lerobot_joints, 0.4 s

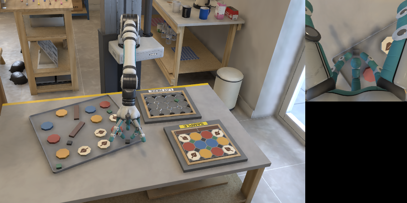R joints 22 57 56 -1 43 146, 809 -301 44, 37 -16 -91, -91 -25 -32, 90, tips 0 -119 127, 111 -36 130, 12 16 147, 12 -17 93, -19 -6 147. Torso joints 511. Base. Camera 1755 -686 969, -72 38 -58, 43 90 6
{"j1.pos": 21.7, "j2.pos": 56.8, "j3.pos": 56.2, "j4.pos": -1.1, "j5.pos": 43.0, "j6.pos": 146.1, "grip.pos": 57, "thumb_x.pos": 0.0, "thumb_y.pos": -118.7, "thumb_z.pos": 127.1, "index_x.pos": 111.3, "index_y.pos": -35.8, "index_z.pos": 129.5, "middle_x.pos": 12.0, "middle_y.pos": 16.3, "middle_z.pos": 147.0, "ring_x.pos": 11.9, "ring_y.pos": -16.7, "ring_z.pos": 93.3, "little_x.pos": -19.5, "little_y.pos": -6.5, "little_z.pos": 147.0, "t1.pos": 510.9, "forward.pos": 0.0, "left.pos": 0.0, "turn_left.pos": 0.0}

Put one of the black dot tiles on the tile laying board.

{"j1.pos": 21.5, "j2.pos": 56.8, "j3.pos": 56.4, "j4.pos": -1.2, "j5.pos": 42.9, "j6.pos": 146.2, "grip.pos": 57, "thumb_x.pos": 0.0, "thumb_y.pos": -118.4, "thumb_z.pos": 127.3, "index_x.pos": 111.6, "index_y.pos": -35.9, "index_z.pos": 129.2, "middle_x.pos": 12.0, "middle_y.pos": 16.2, "middle_z.pos": 147.0, "ring_x.pos": 11.8, "ring_y.pos": -16.7, "ring_z.pos": 93.3, "little_x.pos": -19.8, "little_y.pos": -6.3, "little_z.pos": 147.7, "t1.pos": 510.9, "forward.pos": 0.0, "left.pos": 0.0, "turn_left.pos": 0.0}
